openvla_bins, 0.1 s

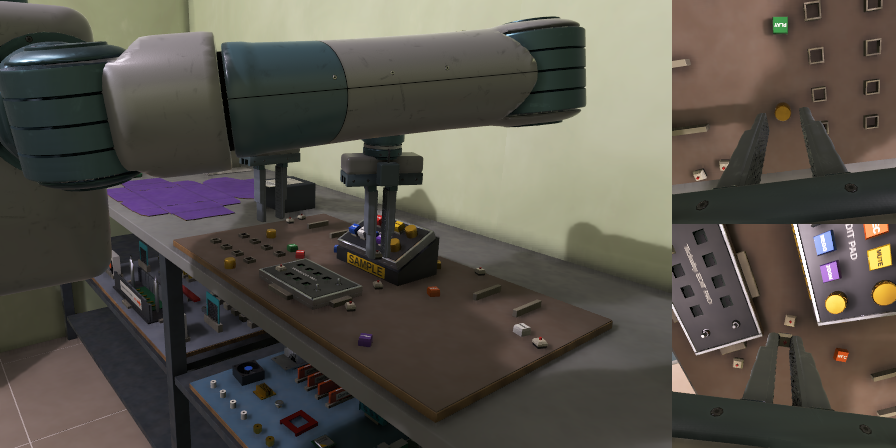R 73 45 947, -2 96 29, 98 -4 22, 15. L -147 -22 1240, -3 96 27, -78 15 -60, 38. Base. Camera 397, 3 -96 -28

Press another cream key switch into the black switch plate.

113 126 132 129 113 124 14 128 128 128 128 128 128 75 128 128 128
